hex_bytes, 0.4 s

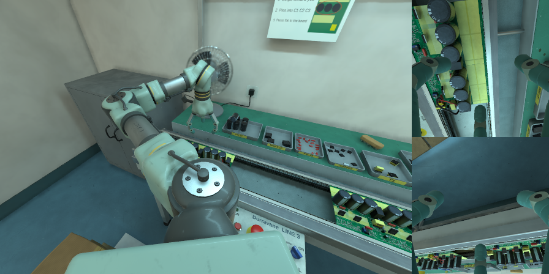R 471 479 -85, 29 92 25, -23 -19 96, 100, tips 0 -58 147, 50 29 147, -50 29 147. L -8 408 576, 2 100 6, 1 -6 100, 89, tips 0 56 147, 43 -24 147, -46 -27 147. Base. Head 84 38. Camera 606, 1 63 78, 100 -1 0

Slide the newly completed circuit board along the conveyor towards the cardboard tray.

8008008008008008004AF800800800800800800800800800BA493885D88383A4EB7398007C98007C981980083882B800800800800800800
